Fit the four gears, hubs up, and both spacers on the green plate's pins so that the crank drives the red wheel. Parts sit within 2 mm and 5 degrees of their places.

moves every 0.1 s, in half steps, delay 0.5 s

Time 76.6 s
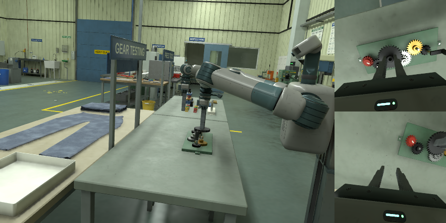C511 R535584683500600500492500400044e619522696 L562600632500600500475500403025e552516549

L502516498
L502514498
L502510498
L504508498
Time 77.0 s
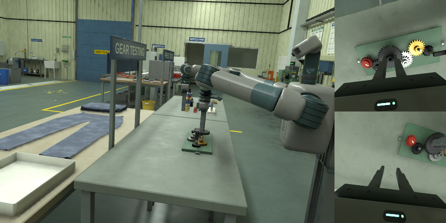C511 R535584683500600500492500400044e619522696 L562605632500600500475500403025e551519549

hold
hold
L502496496
Le502498504
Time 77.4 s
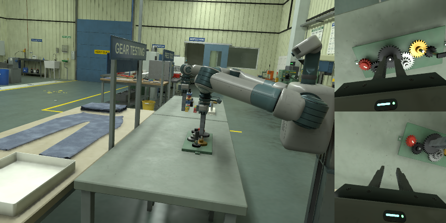C511 R535584683500600500492500400044e619522696 L562608632500600500475500403025e551521550

hold
hold
hold
L502500498500500500519
hold
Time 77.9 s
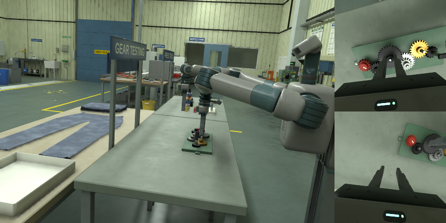C511 R535583683500600500492500400044e619522696 L562609632500600500475500403025e551521550

hold
hold
L502496496
L502478496
